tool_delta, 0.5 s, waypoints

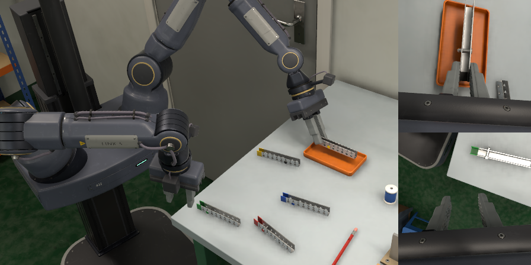R -145 844 855, -7 99 14, 94 11 -33, 40. L 217 901 1096, 28 83 -49, -66 -20 -72, 14. Camera 945, -7 61 79, 99 12 0

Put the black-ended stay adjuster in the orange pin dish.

R500500500 L487499515515500508486
